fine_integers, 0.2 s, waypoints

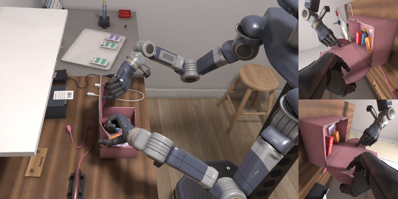R 641 -102 138, 87 13 -47, -15 99 1, 27, tips 15 17 125, 15 74 125, 6 43 74, -10 40 66, -22 39 60. L 643 112 139, 87 -14 -47, 16 99 0, 20, tips 16 -22 124, 16 -70 124, 6 -43 73, -10 -41 65, -21 -39 59. Base. Camera 622 748 904, -13 -72 -68, -99 9 10
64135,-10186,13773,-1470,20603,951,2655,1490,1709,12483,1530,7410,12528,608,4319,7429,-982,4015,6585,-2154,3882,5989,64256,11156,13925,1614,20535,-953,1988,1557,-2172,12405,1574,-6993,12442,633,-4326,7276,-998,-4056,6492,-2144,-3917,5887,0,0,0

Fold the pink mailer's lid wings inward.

63374,-9546,13707,1529,20623,-900,2369,1489,2142,12381,1519,7398,12526,604,4320,7440,-985,4022,6590,-2133,3877,5992,63425,10530,13853,-1379,20539,924,2667,1469,-1663,12447,1545,-7390,12575,632,-4323,7474,-998,-4055,6642,-2086,-3916,5938,8,-34,2
